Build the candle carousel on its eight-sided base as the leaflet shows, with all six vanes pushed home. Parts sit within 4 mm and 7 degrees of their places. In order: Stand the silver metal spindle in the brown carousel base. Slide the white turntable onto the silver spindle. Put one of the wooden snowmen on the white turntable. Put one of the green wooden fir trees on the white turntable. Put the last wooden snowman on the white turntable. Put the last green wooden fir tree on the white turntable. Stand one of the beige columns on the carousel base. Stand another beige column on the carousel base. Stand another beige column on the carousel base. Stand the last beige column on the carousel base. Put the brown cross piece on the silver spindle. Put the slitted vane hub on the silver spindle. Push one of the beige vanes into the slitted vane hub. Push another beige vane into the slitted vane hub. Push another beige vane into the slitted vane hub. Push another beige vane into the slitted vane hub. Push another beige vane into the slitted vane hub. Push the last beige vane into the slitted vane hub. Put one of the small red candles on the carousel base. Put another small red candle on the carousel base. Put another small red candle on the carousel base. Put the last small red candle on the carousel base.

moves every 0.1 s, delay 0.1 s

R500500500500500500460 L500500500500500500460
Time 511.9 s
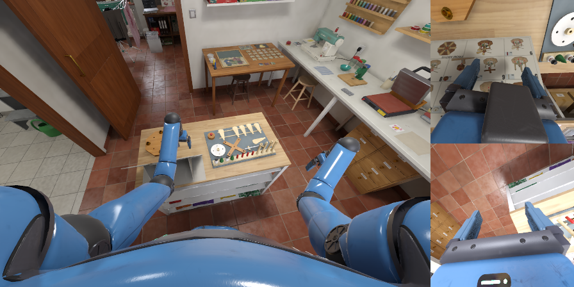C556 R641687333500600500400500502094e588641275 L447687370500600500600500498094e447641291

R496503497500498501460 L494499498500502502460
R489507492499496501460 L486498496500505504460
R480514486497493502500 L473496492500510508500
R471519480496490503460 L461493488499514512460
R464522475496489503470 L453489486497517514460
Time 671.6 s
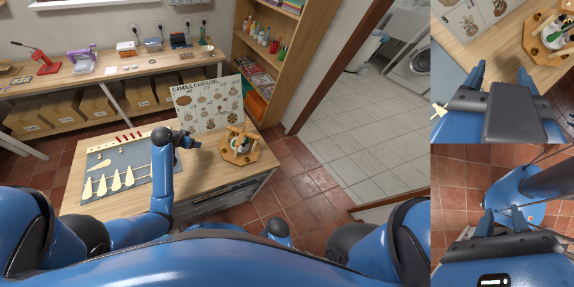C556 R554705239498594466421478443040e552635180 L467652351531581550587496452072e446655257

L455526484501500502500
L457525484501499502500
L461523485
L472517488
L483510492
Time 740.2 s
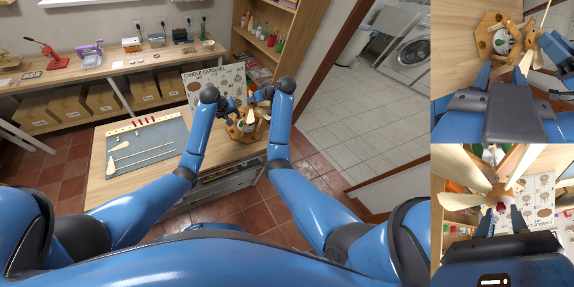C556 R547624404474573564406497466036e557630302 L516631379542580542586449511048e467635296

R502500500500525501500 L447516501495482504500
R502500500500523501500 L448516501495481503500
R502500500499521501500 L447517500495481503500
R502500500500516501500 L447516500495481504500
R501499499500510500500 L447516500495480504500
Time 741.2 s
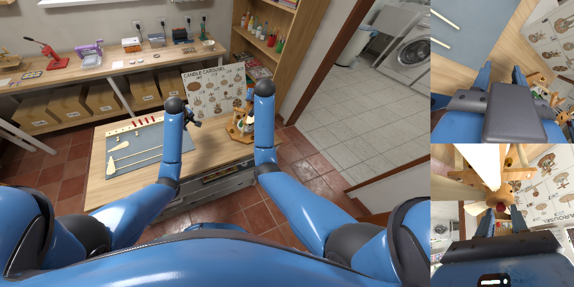C556 R549625404506573569401495515036e550631301 L457649378500591541557467575048e450642290

L447513497494479503500
L447512497495479503500
L447512497495479504500
L447511496495479504500
L447510494495479503500
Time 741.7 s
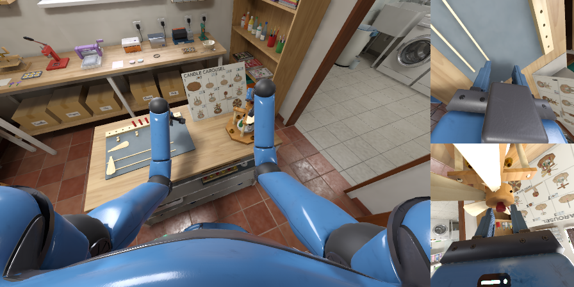C556 R549625404506573569401495515036e550631301 L425656376479595525520479596048e442640292

L447510493494479503500
L448510493494480503500
L449510493495481503500
L449510492495481503500
L448509491495482503500
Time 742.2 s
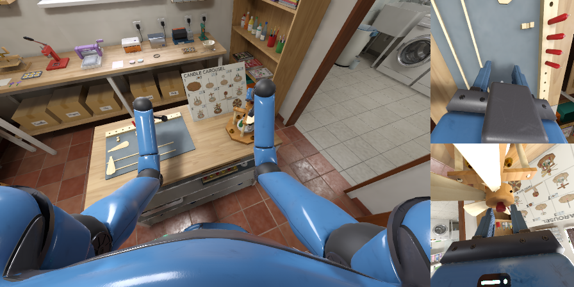C556 R549625404506573569401495515036e550631301 L399662373470595507487489598048e432635297

L449509490495482504500
L449509489495483504500
L450509489495484503500
L453508490495485503500
L458507491495487503500
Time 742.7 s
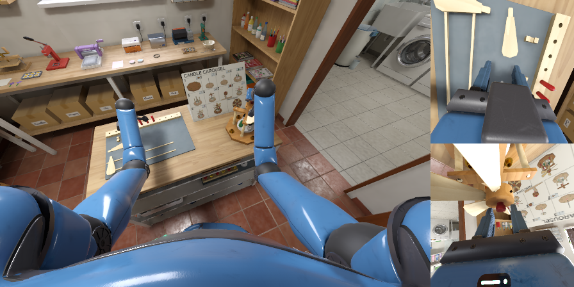C556 R549625404506573569401495515036e550631301 L368668366465592484453498588048e420626303

L470505493497491502500
L481502495499494502500
L491501497
L497500499
L499500500499500500500
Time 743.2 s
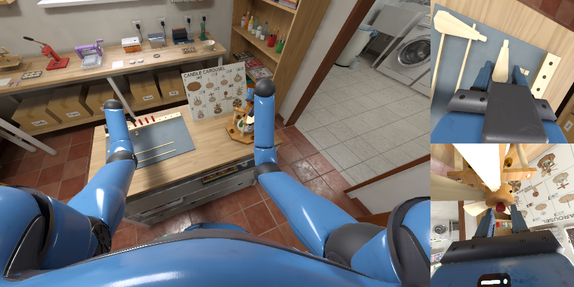C556 R549625404506573569401495515036e550631301 L358670364465591477444499583048e414620306

hold
hold
hold
hold
L500504500
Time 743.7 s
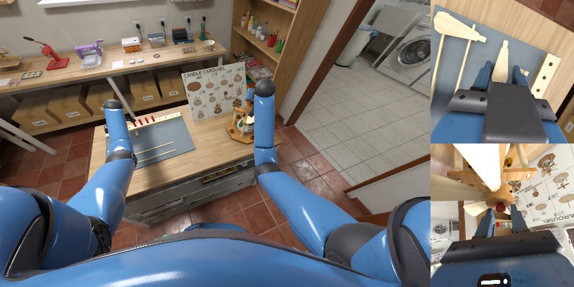C556 R549625404506573569401495515036e550631301 L358670364465591476444500583048e414620306

L500510500
L500514501
L500515501
L500513500
L500510500
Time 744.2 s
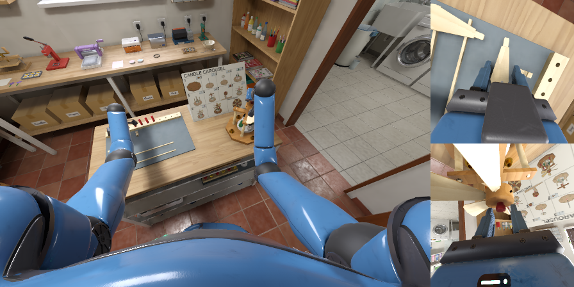C556 R549625404506573569401495515036e550631301 L358677364465591476444500583048e414619306

L500506500
hold
hold
R500500500500500500464 L500500500500500501460
L500500500500500501460
L500500500500500500460
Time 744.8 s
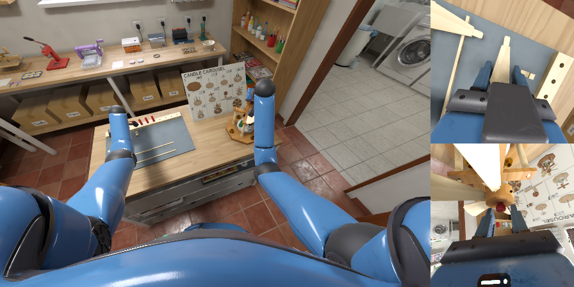C556 R549625404506573569401495515036e550631301 L358678364464590476444500583048e414619307

hold
L500500499500500500461
hold
hold
hold
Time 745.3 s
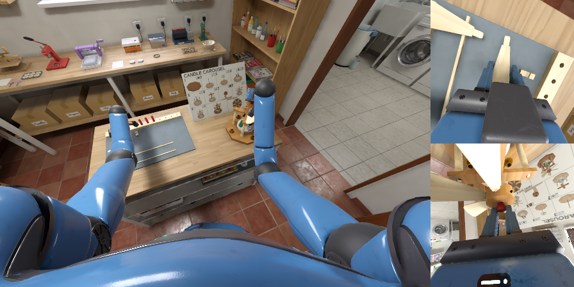C556 R549625404506573569401495515018e550631301 L358678364464590476444500583038e414619307

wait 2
R499499500500496500500 L502493501501501500500
R499499500500491500500 L507486502502502499500
R499500500500485499500 L522482503503505498500
R499500499500480499500 L536482505504508498500
R498500499500477499500 L546485507505510498500
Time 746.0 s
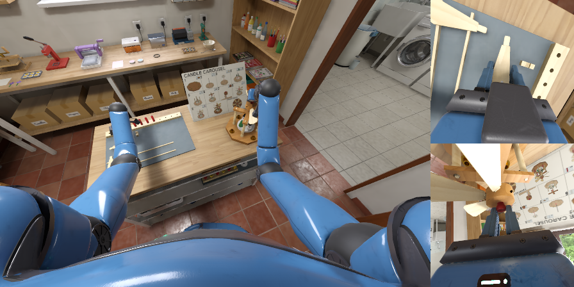C556 R548625405492573568400496493018e554631301 L367671366465592484451496587038e420626303

R498500500500476499500 L552488509505511498500
R498500500500475499500 L554491509505512498500
R497500499500475499500 L554492509506513498500
R497500499500475499500 L555492508506513498500
R498500499500475499500 L555492508506514498500
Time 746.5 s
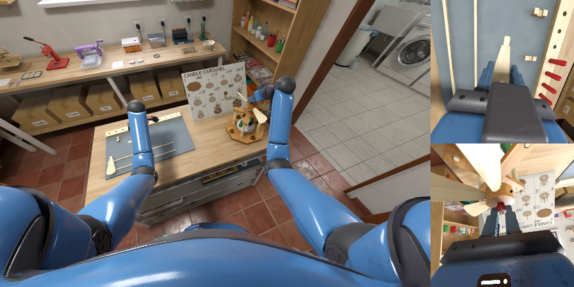C556 R546625404463573558414498448018e561627305 L396666371466594502472487595038e433636296

R498500499501476499500 L555492508506515498500
R498500499501479499500 L555492507506516498500
R499500499500485499500 L555491507505516498500
R499500499500490499500 L555491506505517498500
R499499499500495499500 L554490506506518498500
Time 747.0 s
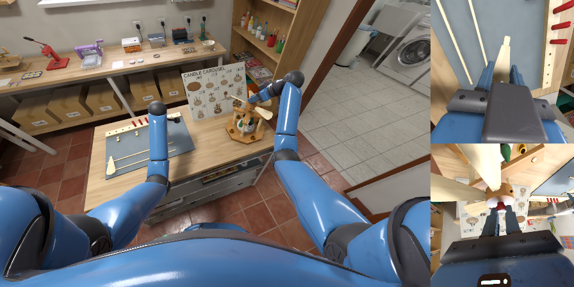C556 R545625404447573542438500422018e566621310 L430660375474593524505476597038e445641290

L555489505506518498500
L555488504506519498500
L555487503506520498500
L555487502505520498500
L555486501505521498500
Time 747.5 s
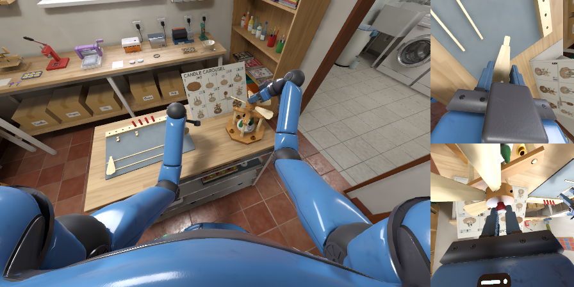C556 R545624404447574542438500422018e566620310 L457654377487591540535466587038e454643287

L555485501505522498500
L556485500505522497500
L556485499505522497500
L555485498505523497500
L556484497505524497500
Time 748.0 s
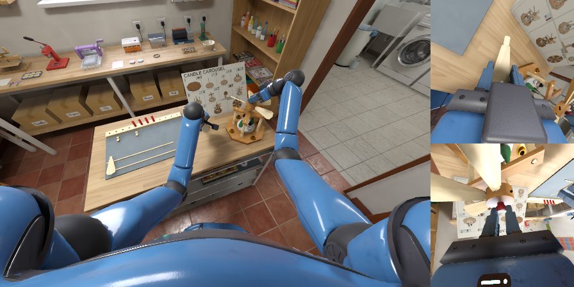C556 R545624404447574542438500422018e566620310 L491645377513586549568456558038e462642287

L556484497506524497500
L556485496505524496500
L556485495505524496500
L556484494505524496500
L556485494505524495500
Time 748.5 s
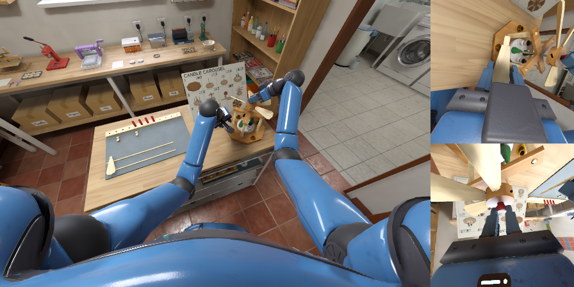C556 R545624404447574542438500422018e566620310 L522637375541579545583447518038e470638290

L553485494505523495500
L548486494504521496500
L535490496503515496500
L522494497502510497500
L510497498
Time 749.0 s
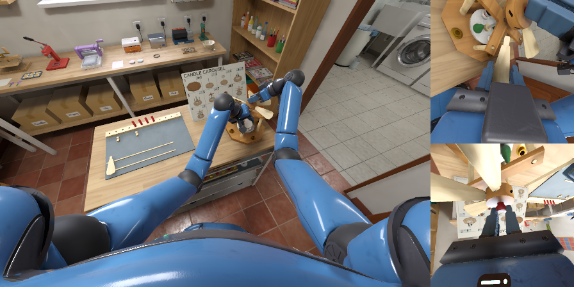C556 R545625404447574542438500422018e565620310 L542632373557574536581442491038e476633294

L504498499501502499500
hold
hold
L500500500
hold
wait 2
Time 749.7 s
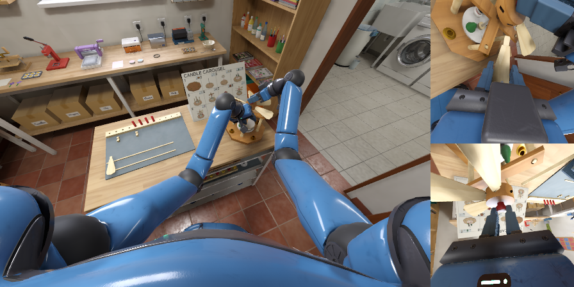C556 R545624404447574542438500422018e566620310 L543632373558573535580441489038e476633294

L500499503500500501500
L499498507500501502500
L500498508
L501499507
L501500506
L500499506
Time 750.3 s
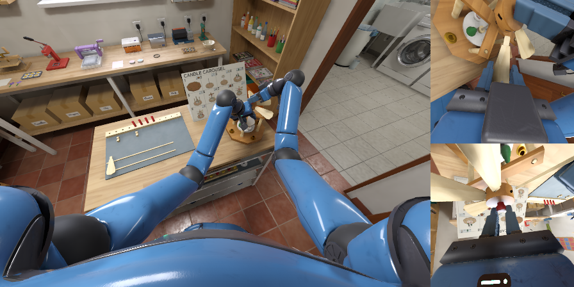C556 R545625404447574542438500422018e566620310 L543631376557574534581443488038e477630297

L500499506
L501499506
L501499504
L500500502
hold
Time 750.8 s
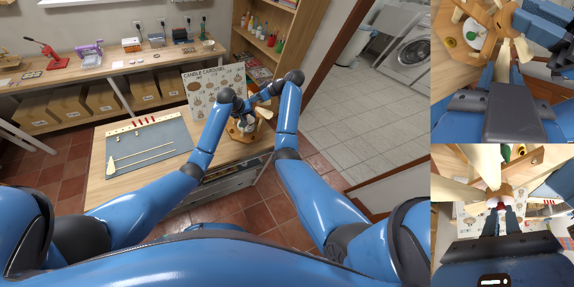C556 R545625404447574542438500422018e566620310 L544631379557574535581443488038e477628298

hold
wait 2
L500500502
L501500504
L501500505
L500499505
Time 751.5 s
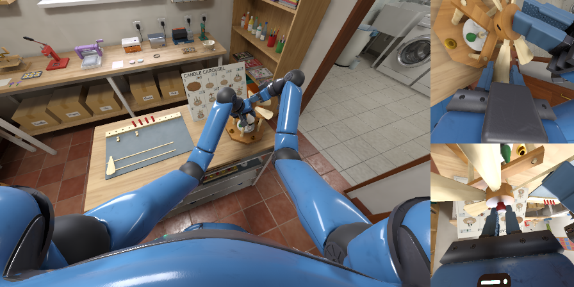C556 R545625404447574542438500422018e566620310 L544631381557574535581443488038e478628299

L500499504
L500499502
L500499501
L500500501
hold
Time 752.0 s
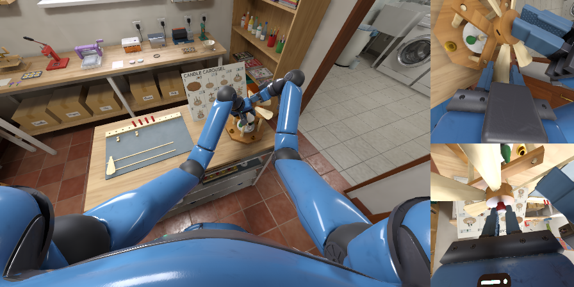C556 R545624404447574542438500422018e566620310 L544631382557574535581443488038e478627300

R500500499 L500500500
hold
hold
R500499499500500500518 L500499500501500500510
hold
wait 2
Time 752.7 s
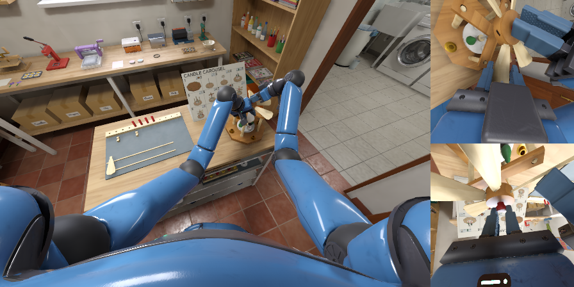C556 R545625404447573542438500422018e566621310 L544631382557574535581443488048e478627300

hold
R500500500
hold
hold
hold
hold
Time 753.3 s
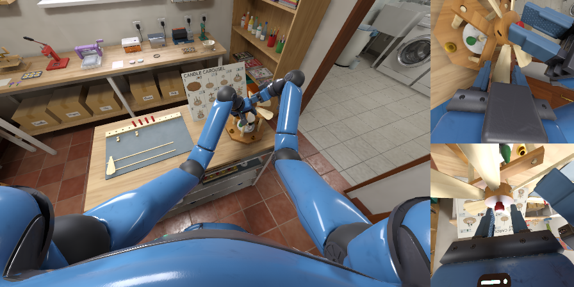C556 R545625404447574542438500422036e566621310 L544631382557574535581443488048e478627300

R500500500499504500500 L494492496
R501500500499509500500 L486485492
R501499501499514501500 L477487490500497502500
R501499501499519501500 L469493490501494504500
R502500501499523501500 L459500489502493505500
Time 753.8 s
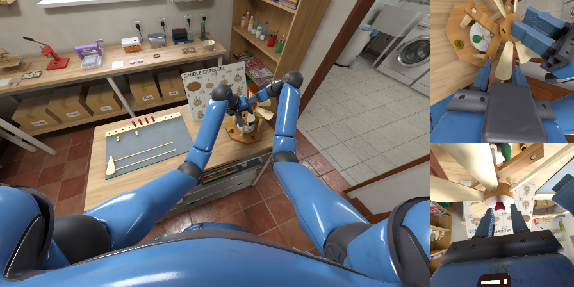C556 R546625404456574551423498436036e563624307 L535626379554575538583445491048e475630298

R503499501499525501500 L450506487502492506500
R502499501499525500500 L447510486502492507500
R502500501499525500500 L447512487501492507500
R502500501498525501500 L447513487500493507500
R503500501498525501500 L447513487500493507500
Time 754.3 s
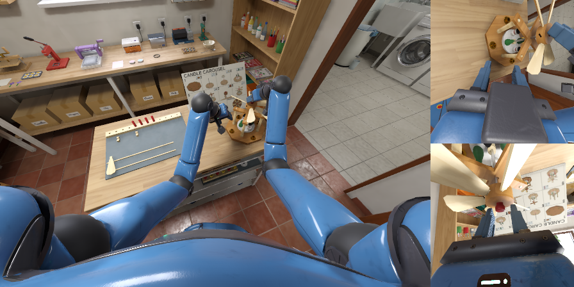C556 R548625405483575564402496479036e556629304 L507631371539579547590455502048e464640289

R503500500499523501500 L447514488500494507500
R503500500499521500500 L447515487500494507500
R502500500499516500500 L447515487500494506500
R501499500500510500500 L447515487499494506500
R501499500500505500500 L448515487499495506500
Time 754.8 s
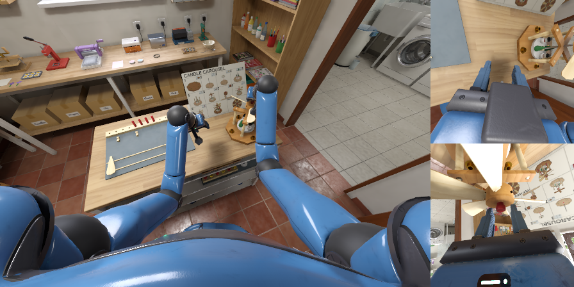C556 R549625405504576565401494513036e550629304 L478639364524583551593466512048e454647279

L448514486499495506500
R500500499 L448514486499495506500
L448514487498495506500
L448513487498495505500
L448513487498496505500
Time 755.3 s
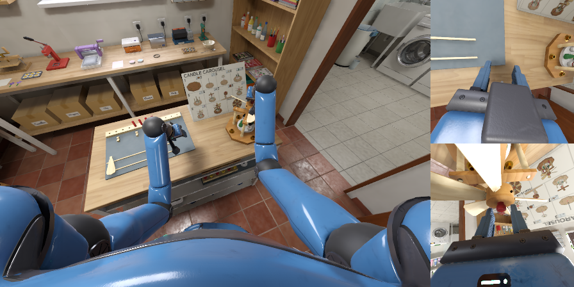C556 R549625405505576565401494514036e550629304 L449647356511586550595475521048e445652269

L447513487498496505500
L447512487498496505500
L448511486498496505500
L449511486498496505500
L449512486498496504500
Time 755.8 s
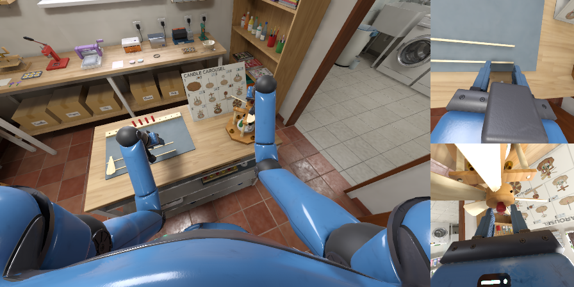C556 R549625405505576565401494514036e550629304 L418654348500588547595485529048e439653263

L448512486498497504500
L448511486498497505500
L448511486498497505500
L448512486498497504500
L449512486498497504500
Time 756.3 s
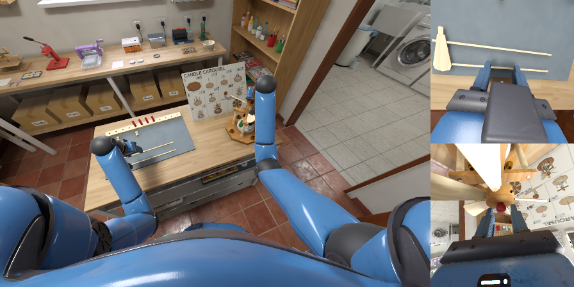C556 R549625405505576565401494514036e550629304 L392660340492590544594492534048e433653260

L449512485498497504500
L449512485498497503500
L451511486498497503500
L456510488498497503500
L468508491
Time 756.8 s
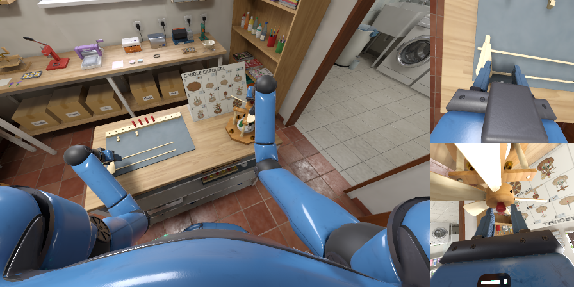C556 R549625405505576565401495514036e550629304 L365667332485591540592498539048e426651261

R500500500 L480505494499499502500
L490502497
L496500499
hold
L499500500
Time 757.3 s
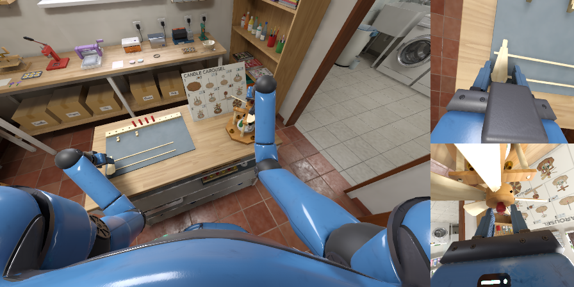C556 R549625405505576565401495514036e550629304 L359668331483591539592500539048e423651261

hold
hold
hold
L501504500
L501510500
L500514500
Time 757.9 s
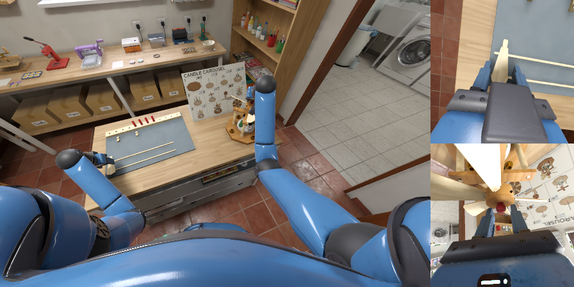C556 R549625405505576565401495514036e550629304 L360671331483591539592500540048e424651260

L499515500500499499500
L500515500
L501511500500500500500
L501506499
hold
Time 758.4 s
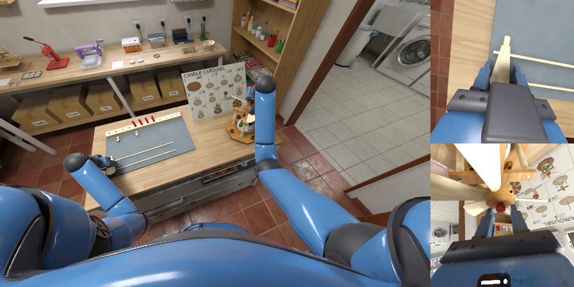C556 R549625405505576565401495514036e550629304 L360677331484591539592500540048e426652259

hold
R500499500500500500464 L500499500500500500460
L500499500500500500460
R500500500 L500499500500500500460
hold
L500500500500500500460
L500500500500500500490
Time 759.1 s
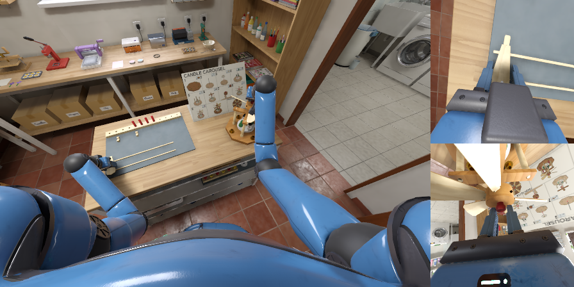C556 R549625405505576565401495514018e550629304 L360677331484591539592500540039e426652259

L500500500500500500490
L500500500500500500490
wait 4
R499500500500496500500 L502493501
R499500500500491500500 L507486502500501499500
R499500500501485499500 L520482504501502497500
R499500499501480499500 L535482507502502495500
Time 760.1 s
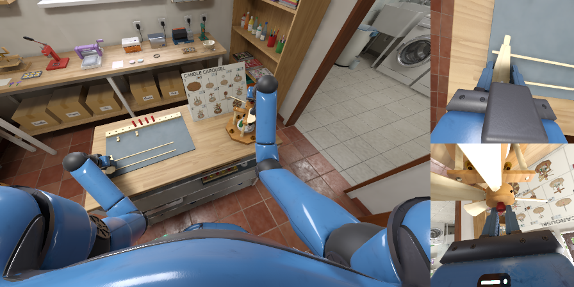C556 R549625405499576565400495505018e552629303 L362673331485591539592498539039e426652260

R498500499501477499500 L545484510501503494500
R498500499501475499500 L550487511501504494500
R497500499502475500500 L552489512502504494500
R497500499502475500500 L553489512502504494500
R497500499501475499500 L553490512501504494500
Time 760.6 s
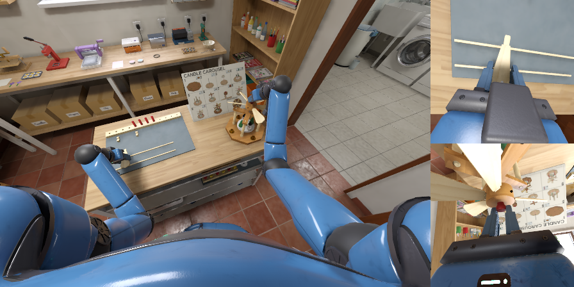C556 R547625405471574561408497460018e560628305 L388665337496590542593488534039e433653259

R498500498501475499500 L553490512501504494500
R498500498501476499500 L553490512502505494500
R498500498501479499500 L553491512502505494500
R499500498501484499500 L553491512501505494500
R499500499501490500500 L552490513501505494500
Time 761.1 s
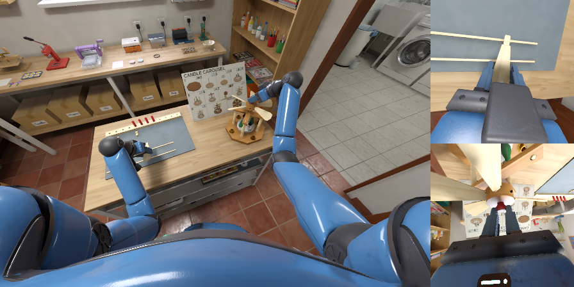C556 R546625404449574545434500425018e565621310 L417660344509589544594478526039e439654259

R499500500501495500500 L552490513502505494500
L553490513502505494500
L553490512501505495500
L552489512501505495500
L552488513501505494500
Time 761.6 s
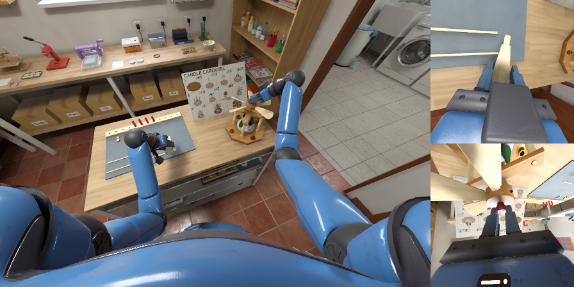C556 R545624403446573542439501421018e566621310 L445655351521587545593469517039e443653263

L552488513501505494500
L552488513500505495500
L551487513500505495500
L551486513501505495500
L551486513501505495500
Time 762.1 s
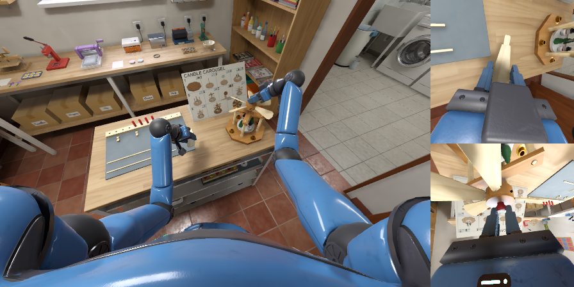C556 R545625403446573542439501421018e566621310 L474648358533584543591460508039e450650273

L551486512500505495500
L552486512500505495500
L552486512501505495500
L551486511501505495500
L551486511500505495500
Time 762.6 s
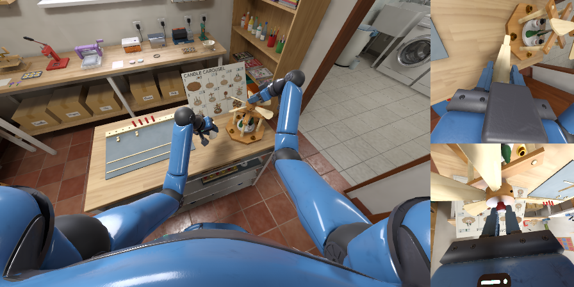C556 R545624403446573542439501421018e566621310 L502641365544580540588452499039e460644284

L551487511500504496500
L551487511500504496500
L551488510500504496500
L549489510500504496500
L544490509501503496500
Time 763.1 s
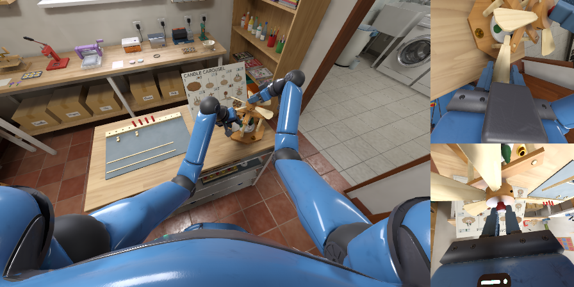C556 R545624403446573542439501421018e566621310 L530634371553577535584446493039e472635293

L532492506501502497500
L520495504500501498500
L509498503
L504499501
hold
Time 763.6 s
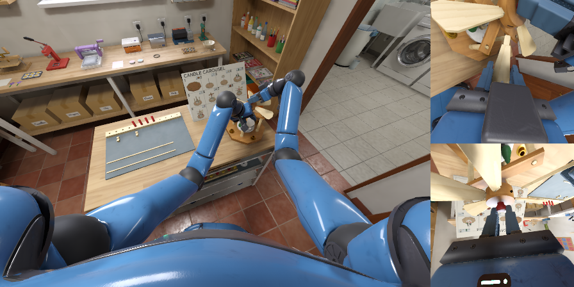C556 R545624403446573542439501421018e566621310 L543631373557575534581443491039e477631295

hold
hold
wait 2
L500500503502502500500
L499500506502502501500
L500500507501501501500
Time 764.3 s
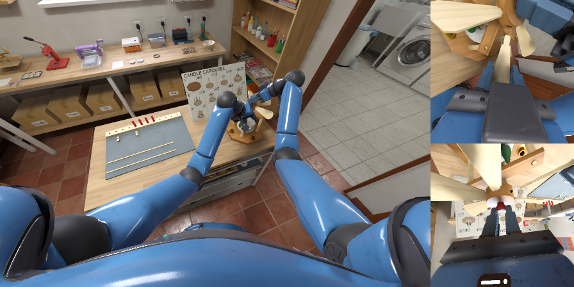C556 R545624403446573542439501421018e566621310 L543631374557575534581443488039e477631296

L501500506
L501500506
L500499506
L500499506
L501499506
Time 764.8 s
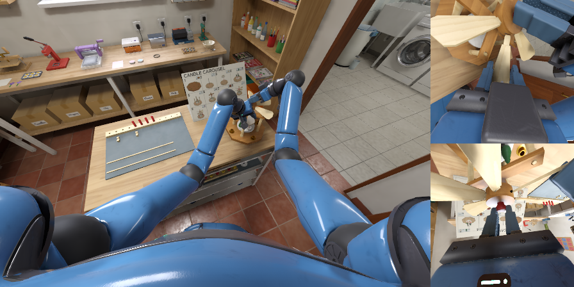C556 R545624403446573542439501421018e566621310 L544631378557575534582444488039e478629298

L501500505
hold
hold
hold
L499499497
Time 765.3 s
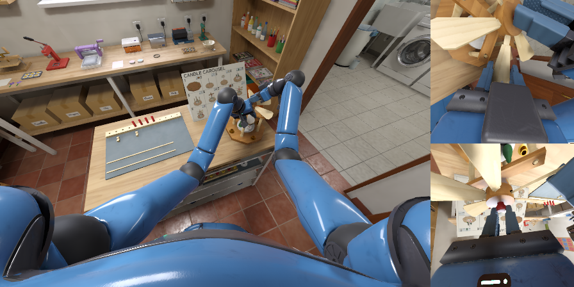C556 R546624404447573543439502421018e566621310 L544632379557575533582444488039e478628299

L498498492
R500500499499500500500 L498499489
L499500489
L500500493
L500500497
